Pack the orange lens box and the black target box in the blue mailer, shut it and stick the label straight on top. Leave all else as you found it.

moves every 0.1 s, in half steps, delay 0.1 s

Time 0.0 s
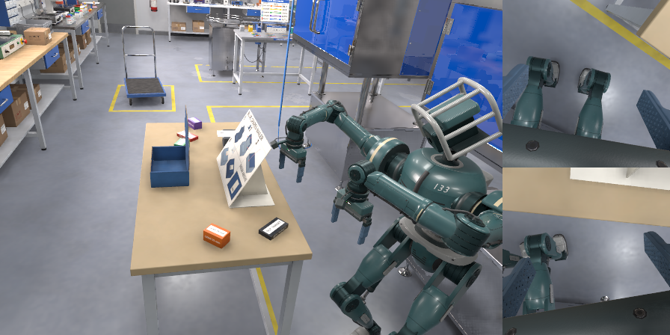C529 R551686574500600500449500586110e599636633 L589681481500600501449499586110e640636428

hold
R500496500 L500496500
R500484500e500484500 L500484500e500484500
R500468500e500468500 L500468500e500468500
R500454500e500456500 L500456500e500456500
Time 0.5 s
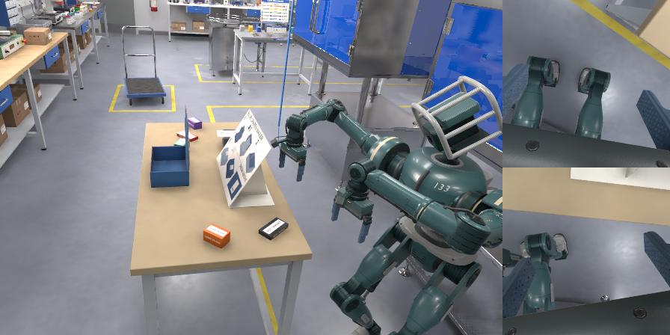C529 R551682574500600500449500586110e599633632 L589678481500600501449499586110e640633428

R500446500e502452498 L500448500e500452502
R500450500e502454498 L500450500e500456502
R500460500e500460500 L500460500e500462500
R500462500e500462500 L500462500e500460500
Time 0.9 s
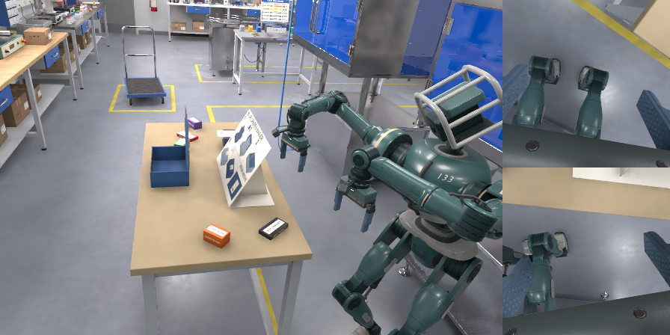C529 R551672574499600500449500586110e599623632 L589668481500600501449499586110e640624428

R500464500e500462500 L500462500e500460500
R500464500e500464500 L500464500e500464498
R500464500e500462500 L500464500e500464498
R500462500e500460500 L500460500e500460500
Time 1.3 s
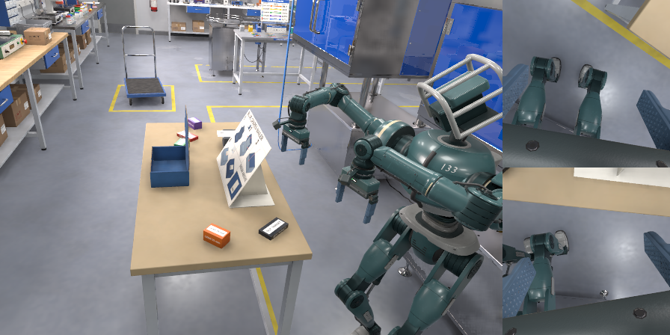C529 R551664574500600500449500586110e599615632 L589660481500600501449499586110e640615428

R500462500e500460500 L500460500e500460500
R500470500e498466502 L500470500e500464498
R500486500e498480502 L500486500e500480498
hold
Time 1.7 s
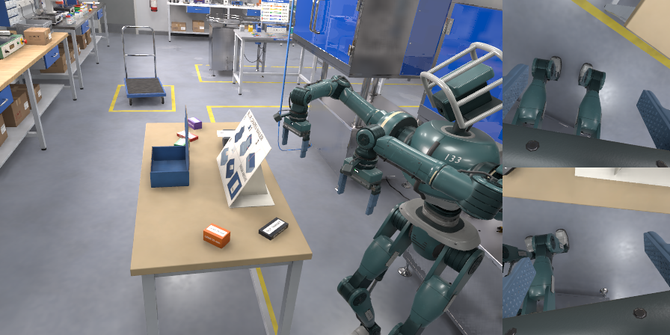C529 R551658574499600500449500586110e599608633 L589653481500600501449499586110e640608428

hold
R500498500
hold
R502500500500500500478 L500500500500500500470
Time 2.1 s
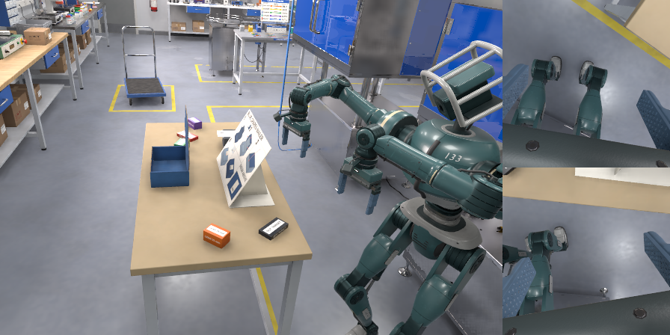C529 R551658574500600500449500586110e599608633 L589653481500600501449499586110e640609428

R512506498496500498500 L504508504510494498500
R526512497492500496500 L512516508522484495500
R534518495490498496500e507560522 L520526513540468489500
R538518491490498496500e513540518 L527530519557452484500
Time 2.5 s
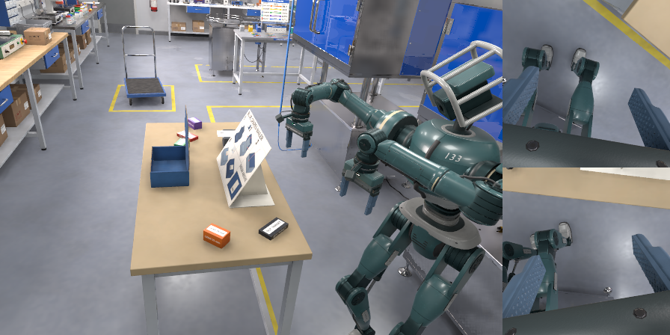C529 R555660574502600495449505586088e600616636 L591656483503599517438489578082e642614422

R534516489490498494500 L529528519565442478500
R530514489490496494500 L527518519567436472500
R551530470482492491500e528482513 L523510515567434466500
R582552443472488489500e532480513 L518502509565432462500
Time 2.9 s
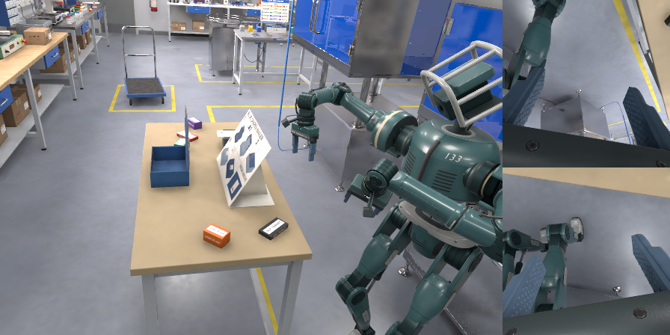C529 R564665570507599486447516583088e604616638 L597661487503578563408478532080e655631409

R571564416472482493500 L510494498561432460500
R536568401478478499500 L502490492562434456500
R489562406488478508500 L497490484556442458500e575542473
R455548422497484516500e420646435 L493490480547450462500e565524480
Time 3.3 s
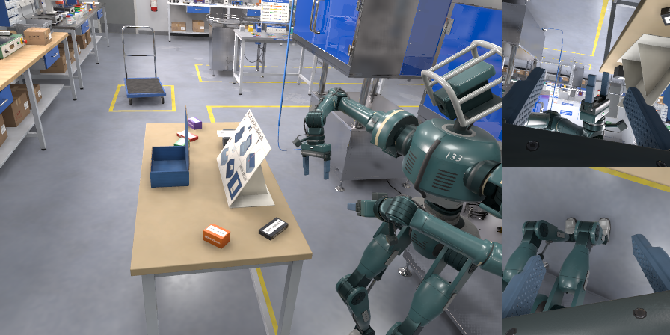C529 R572679551510595472436528571088e596632635 L598659485486546588402506481080e671643401

R436540432505488520500e429620419 L493488476545452462500e561524484
R416534437511490528500e435586412 L489488468550448458500e564526488
R402532443515490533500e443562410 L484490455556442452500e570522488
R415522459515494529500 L482492445558440450500
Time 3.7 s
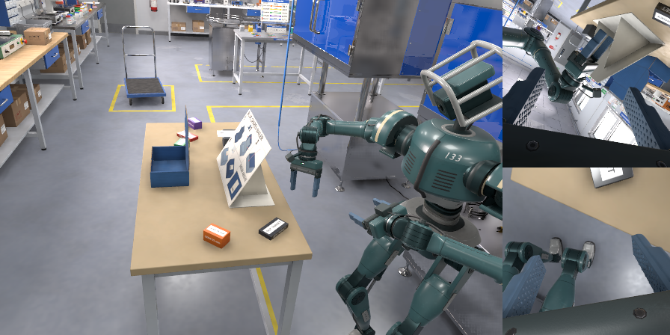C529 R558686539498597478427514567088e585650622 L596657480465525590420542457080e681646399

R437514476511496522500 L482496435560438448500
R461516485506498512500 L482498429562440448500
R475528483 L485504423562440448500
R475546475 L487510417562440448500
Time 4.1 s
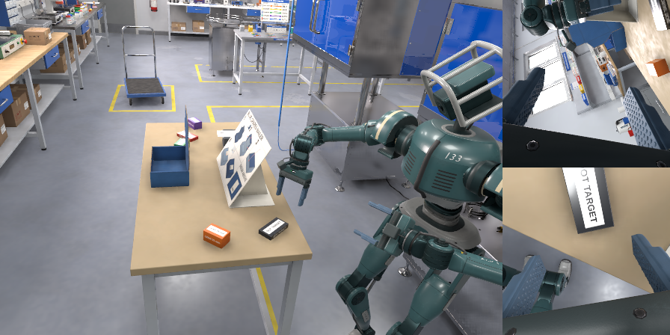C529 R546692533487598484424500565088e578657609 L591656464430507571473589463080e699648397

R473558469 L491516416564442450500
R477552473 L497520414564442452500
R483536481 L503526412564440452500
R490518490 L511528412564438454500
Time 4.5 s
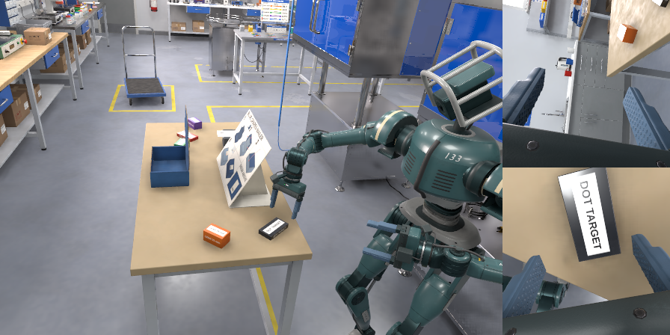C529 R541702528487598484424500565088e577662604 L590660445409513539517598507080e709643397

L519532415564438454500
L527536419564438456500
R500500502 L535538425564436456500
L544540436564434456500
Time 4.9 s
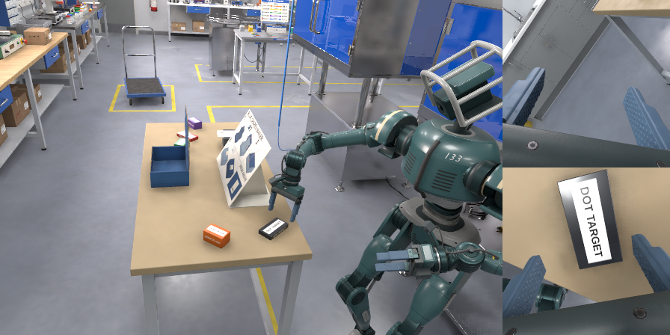C529 R540703527487598484424500565088e577662603 L596668428406535505530573561080e716638397

L554538442564432456500
L564538452562432456500
L573538463560430456500
L581532475554430456500
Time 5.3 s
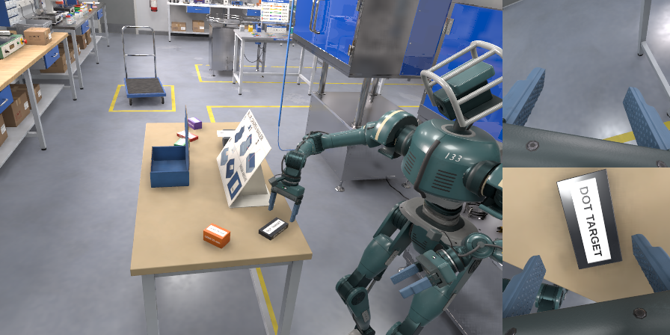C529 R540703527486598484424500565088e577662603 L609676418426566485507529595080e719635398

L589528487552428454500
L592520499548432452500
L592514509542438453500
L576506511529452461500
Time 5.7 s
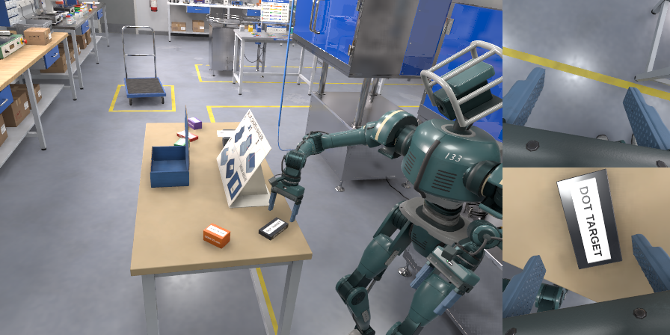C529 R540703527487598484424500565088e577662603 L627681416458589483468503595080e719634398

L552502510517468473500
L524500505509484484500
hold
L500500500
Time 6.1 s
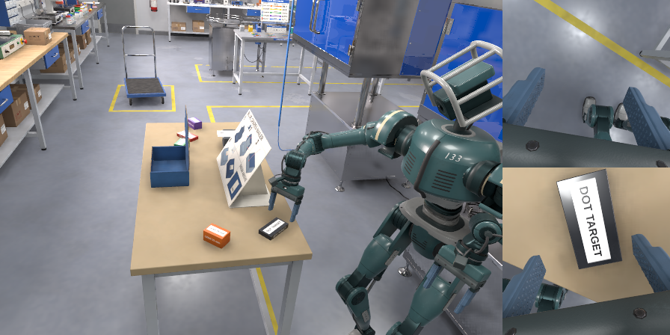C529 R540703527486598484424500565088e577662603 L636681418478597487449500586080e718633397

L500500500
R500502500
R496508498
R490516494
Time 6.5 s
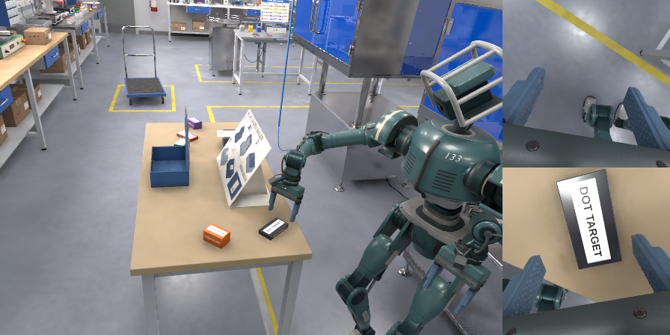C529 R540704527486598484424500565088e577662603 L636681418478597487450500586080e718633397

R484526491
R480536489
R482542489
R484542489
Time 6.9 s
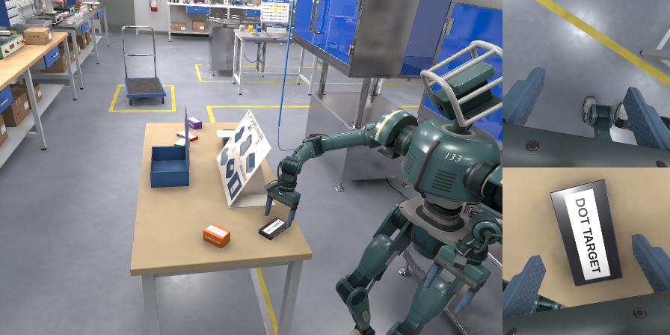C529 R536711525487598485424500565088e577665600 L636681418478597487450500586080e717633397

R490534492
R496522496
R500512498
hold
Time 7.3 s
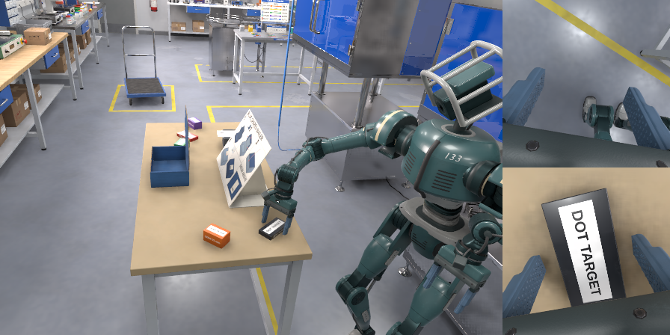C529 R535716524487598485424500565088e578667598 L636681418478597487450500586080e717633397

hold
hold
R500500500500500500460
R498500500500500500460
R498500500500500500460
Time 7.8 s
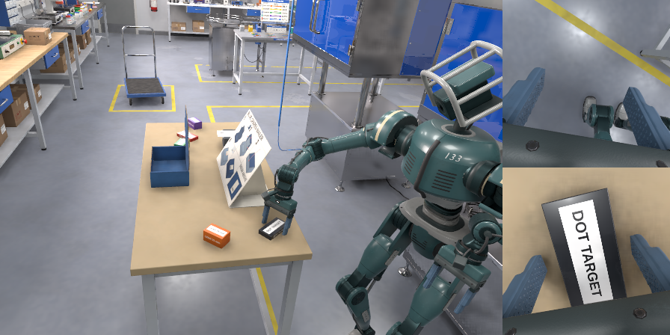C529 R535716524486598485424500565077e578667598 L636681418478597487450500586080e717633397

R500498500500500500460
R500500500500500500460
R500500500500500500460
R500500500500500500490
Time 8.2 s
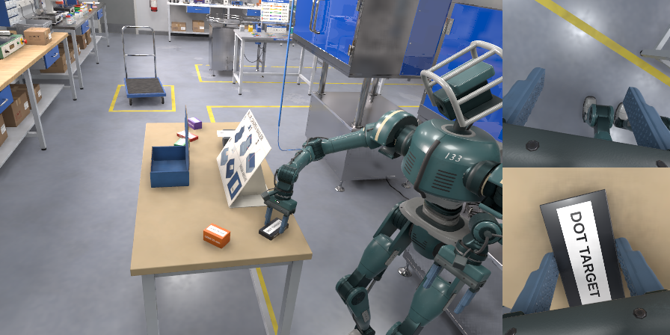C529 R535716524487598484424500565057e578667598 L636681418478597487450500586080e717633397

R500500500500500500490
R500494500500500500490
R500484500
R500462500
R502436502
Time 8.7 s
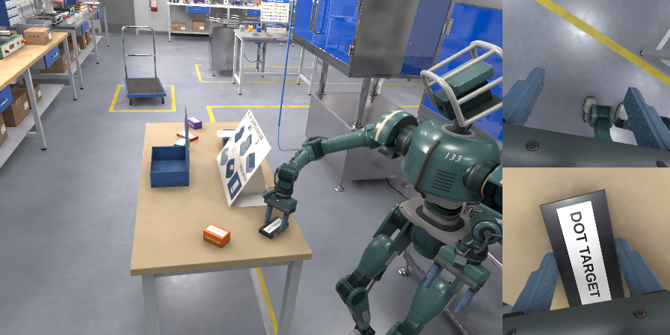C529 R535713524487598484424500565057e577666598 L636681418478597487450500586080e717633397

R512418508500504500500
R527414519500510500500
R549426536500516500500
R572444553500524500500
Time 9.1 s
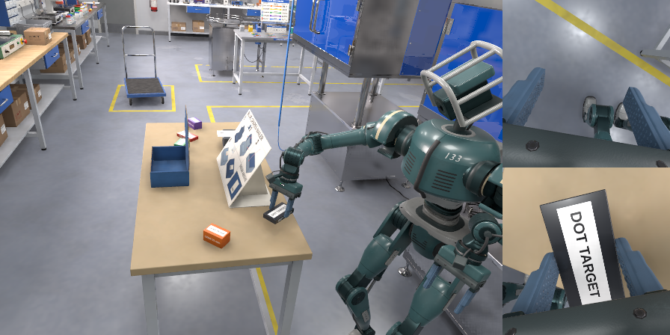C529 R540695528485598485429500570057e576660603 L636682418478597487450500586080e717633397

R588456563500530498500
R592464565500530498500e530462571
R578474557502526498500e526460561
R557482542502520498500
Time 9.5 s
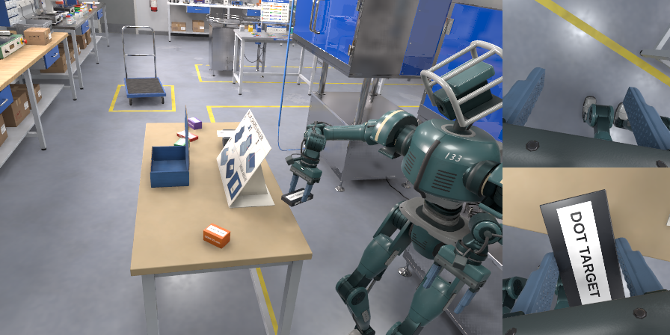C529 R559687540482598488445500583057e582653617 L636681418478597487450500586080e717633397

R533490523500512498500
R516496509
R504500502
hold
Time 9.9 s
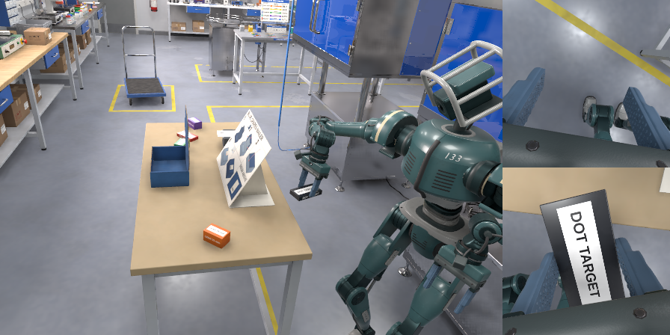C529 R563686543482598489449500586057e584651620 L636681418478597487450500586080e718633397

hold
B500501499
B500503496
B501506491
B502509486
B502512481
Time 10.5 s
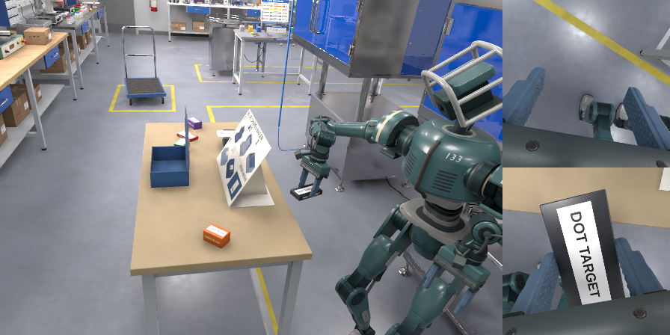C529 R564686544482598490451500587057e587651621 L635681417477597487451500587080e715633394

B502516476
B503519472
B504521468
B505524464
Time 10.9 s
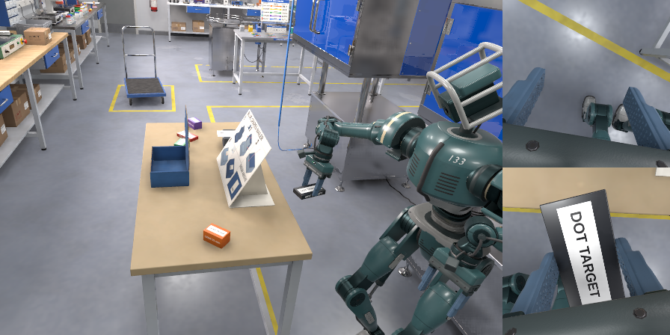C529 R568686546481598491457500590057e598651621 L629681414477597489458500591080e707633385

B505526460
B505528457
B505530453
B506533450
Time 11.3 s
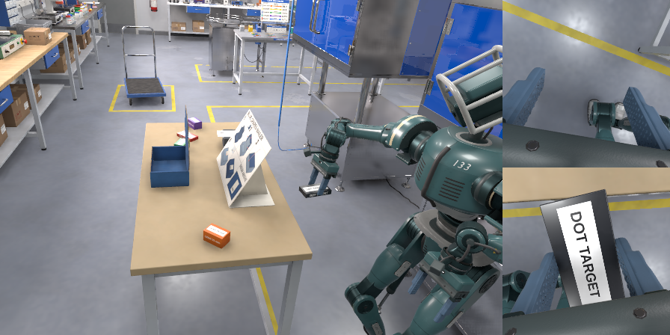C529 R575686548480598493469500595057e614651619 L619681410475597492469500595080e692633371

B507535448
B507536445
B507537442
B508538441
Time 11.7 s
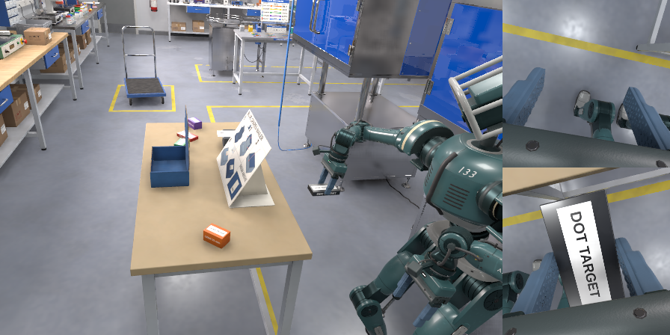C529 R584686550479598497484500599057e635651614 L606682407474597496485500599080e671633356

B508539441
B508540440
B508540439
B508540439
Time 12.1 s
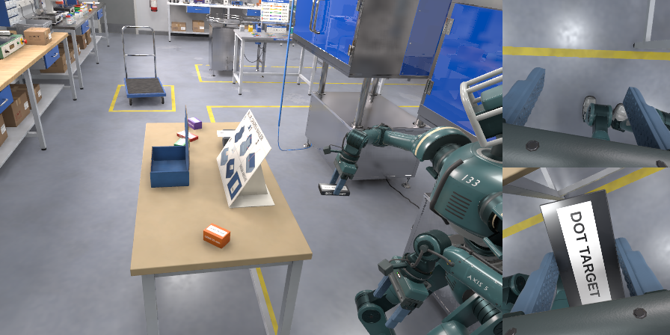C529 R594686551479598500502500600057e655651604 L591681406474597500502500600080e646633344

B508539439
B508539440
B507538442
B507537443
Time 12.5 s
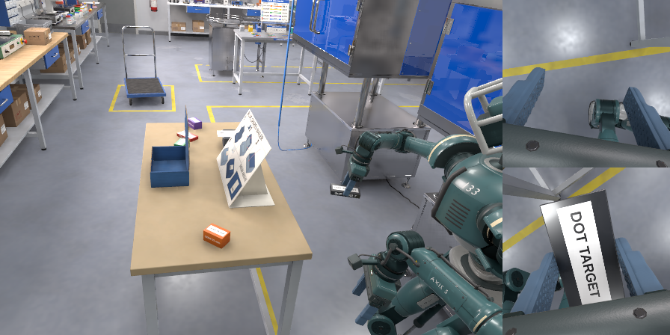C529 R605686550479598504520500598057e675651591 L575681408475597505520500598080e618633337

B507535446
B507535447
B506533450
B506531453
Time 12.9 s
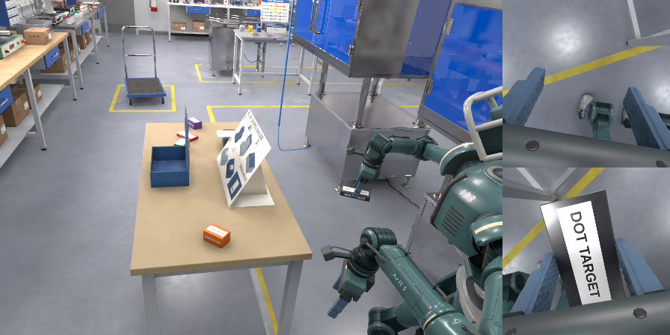C529 R614686547480598507535500594057e689651577 L562681412476597509536500593080e594633335

B505528457
B505526460
B504524463
B504521468
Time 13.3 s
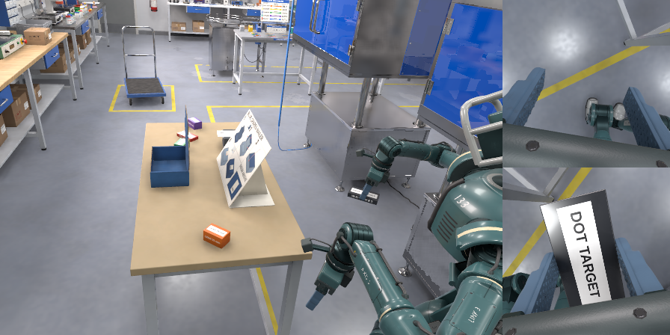C529 R621686544481598510547500588057e699651565 L552681416477597512548500588080e575633336

B503518473
B502515477
B502512482
B501509486
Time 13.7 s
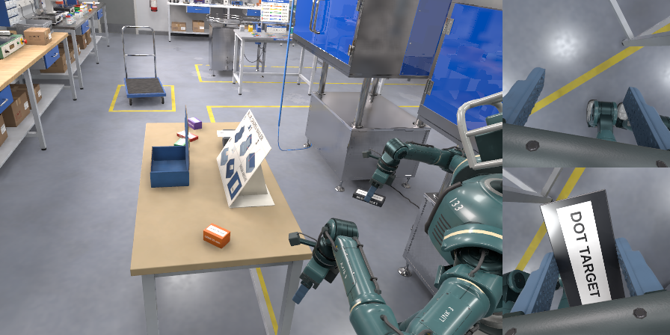C529 R625686541482598511554500584057e704651557 L546682419478597514554500584080e564633338

B501506491
B500503496
hold
B500501499
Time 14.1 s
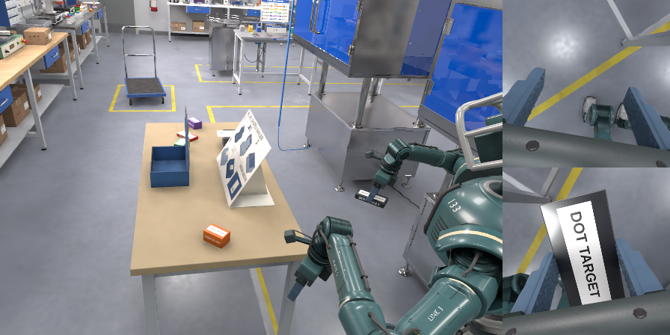C529 R626686540483598511556500583057e705651555 L544681420478597514556500583080e561633338

B500502498
B500504497
B500505497
B500506496
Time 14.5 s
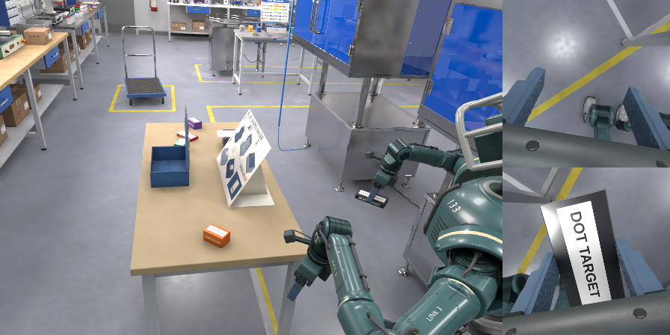C529 R626686540483598512556500583057e705651553 L544681420478597515557500582080e560633338

B500507496
B500508495
B500509494
B500510493
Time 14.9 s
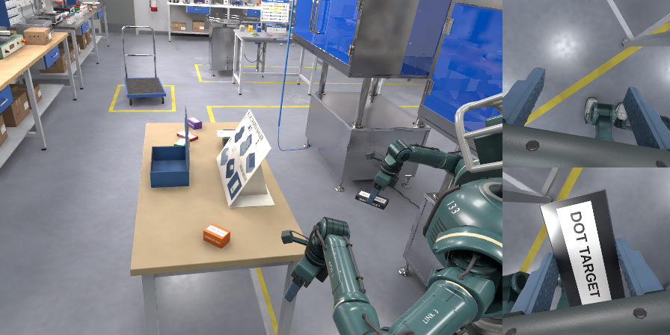C529 R626686538483598512557500582057e705651550 L542681419479597515558500582080e557633337

B500511493
B500512492
B501514491
B501515491
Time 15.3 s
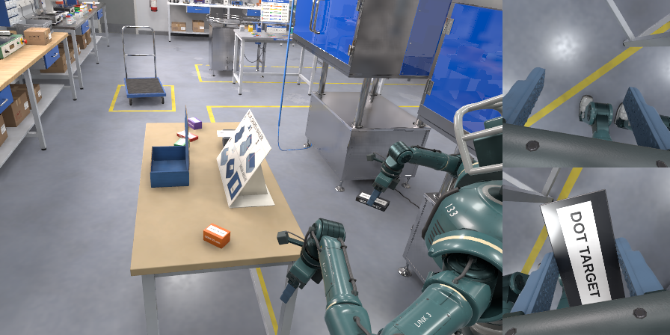C529 R625686535483598512559500581057e705651545 L539681418479597515560500580080e551633335

B500515490
B500516490
B500517489
B500519488
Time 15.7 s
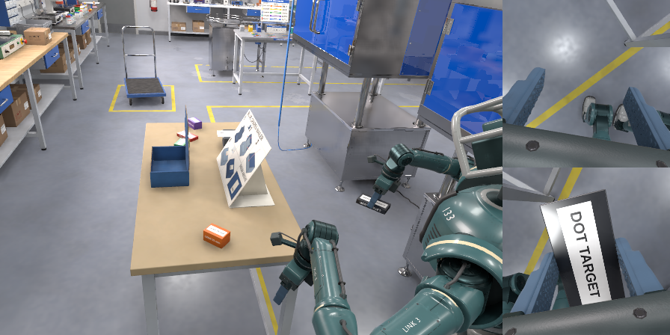C529 R625686530483598513561500579057e704651538 L535681416479597516562500579080e545633333

B500520487
B500521487
B500521486
B501522486
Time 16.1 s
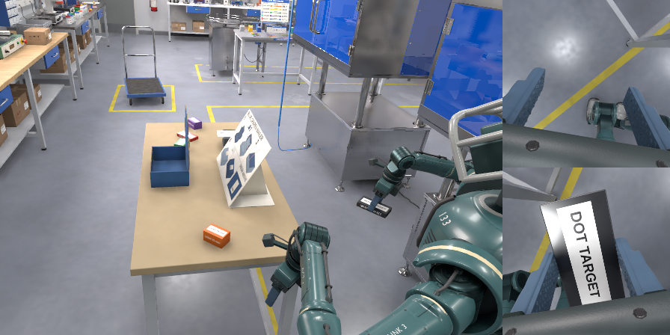C529 R624686525484598513564500577057e704651529 L530681414480597517565500576080e536633330

B501523485
B500524484
B500525484
B500526483
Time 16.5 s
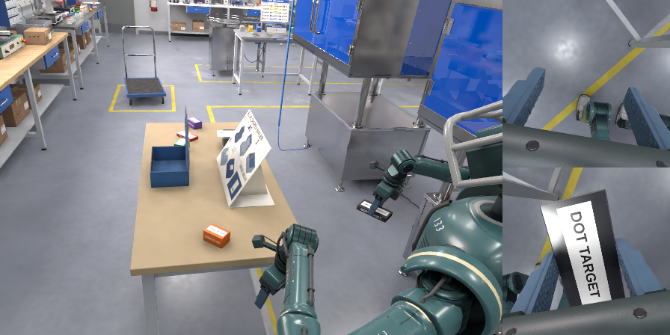C529 R622686518485598514568500573057e702651519 L523682412481597518568500573080e526633328

B501527483
B501528482
B500529481
B500529481
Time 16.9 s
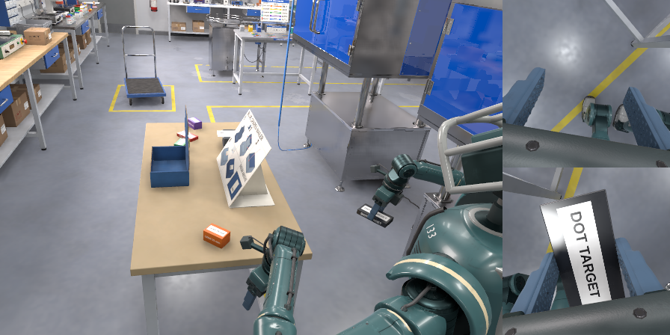C529 R621686512485598515571500570057e701651510 L517681410482597518571500570080e517633326

B500530481
B501531480
B501532479
B501533479
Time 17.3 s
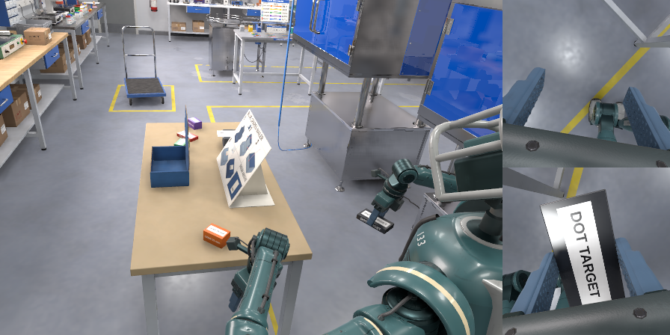C529 R618686502486598516576500565057e697651494 L508681408483597520576500565080e500633324

B500533479
B501534478
B501534478
B501535478
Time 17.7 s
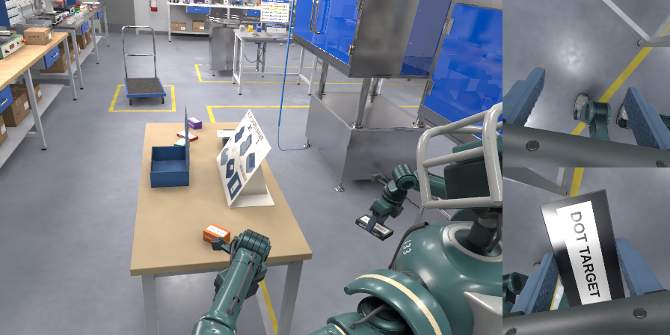C529 R614686494487598517580500561057e693651480 L498681406484597521580500560080e485633323

B500535477
B501537476
B501537476
B501538476
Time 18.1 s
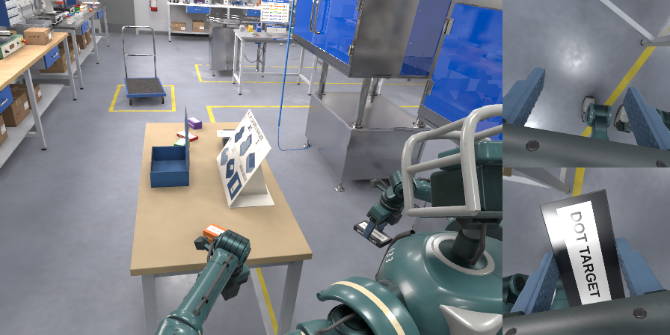C529 R610686484488598517584500555057e687651465 L488681405486597522584500554080e470633323

B501538475
B501538475
B501538475
B501539475
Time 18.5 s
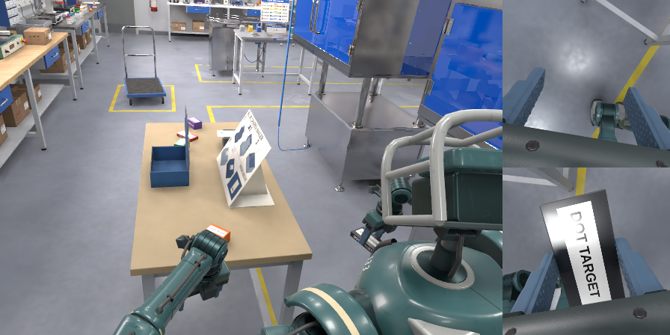C529 R605686475490598518587500549057e681651450 L477681405487597523588500548080e453633325

B501540475
B500541474
B501540474
B501540474
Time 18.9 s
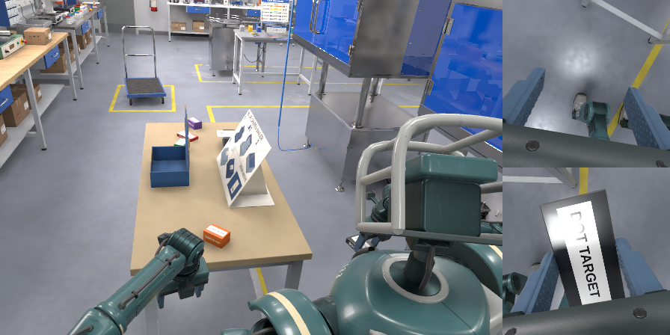C529 R598686465491598519591500542057e672651435 L466682406489597524591500541080e435633327

B501541474
B501542473
B501541473
B501541473
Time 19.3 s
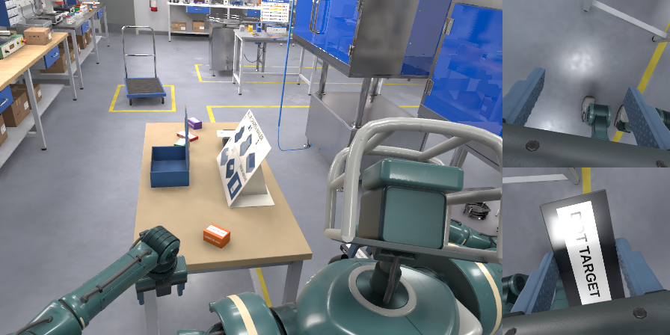C529 R591685456493598520594500534057e662651420 L454681407491597524594500534080e417633331

B501542473
B501542473
B501543473
B501543472
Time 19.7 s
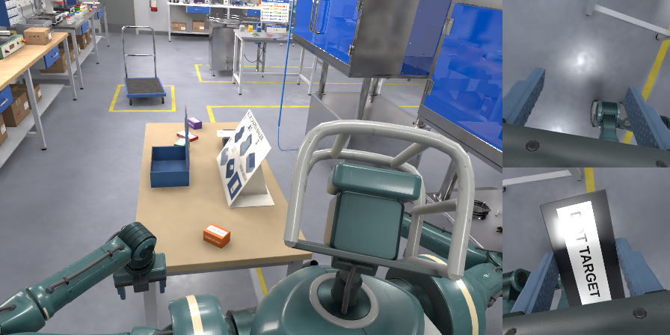C529 R583685448494598520596500527057e651651405 L443682409493597525596500526080e400633337

B501543472
B501542473
B501543473
B501543472
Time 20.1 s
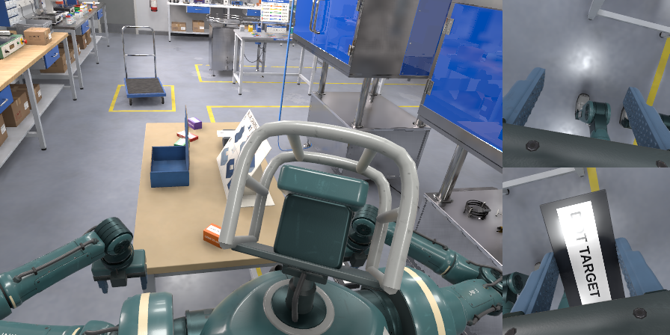C529 R574686439496598520598500519057e638651392 L432681413495597525598500518080e383633344

B501542472
B501542472
B501543473
B501542473
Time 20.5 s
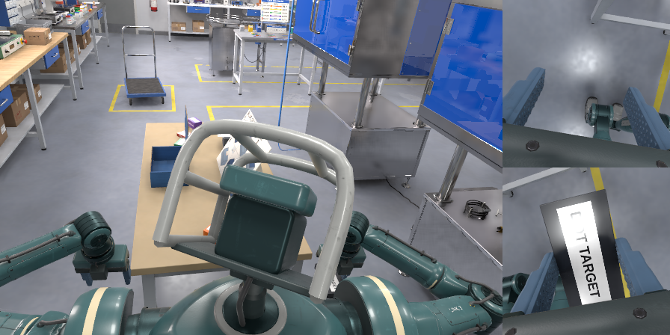C529 R565686432498598521599500510057e625651379 L420681417497597526600500510080e366633353

B501542473
B501542473
B501542473
B501541473
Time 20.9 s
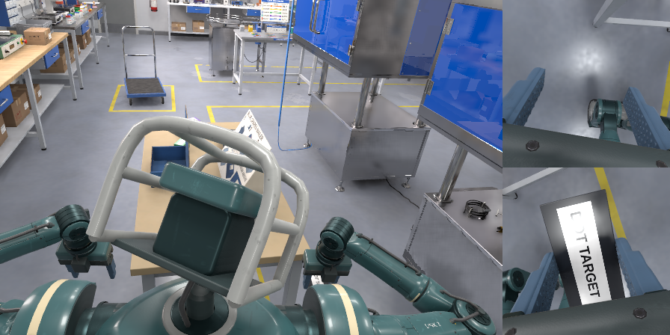C529 R555686425499598521600500503057e610651368 L410681422499597526600500502080e350633363

B501541473
B501540474
B501541474
B501541474
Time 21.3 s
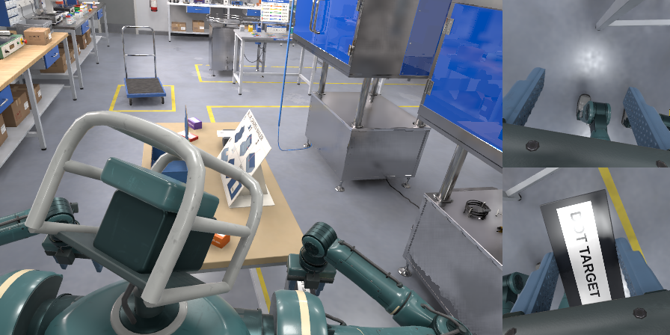C529 R545686420501598521600500495057e595651358 L400681428501597526600500494080e336633373

B501540474
B501540474
B501539475
B501539475
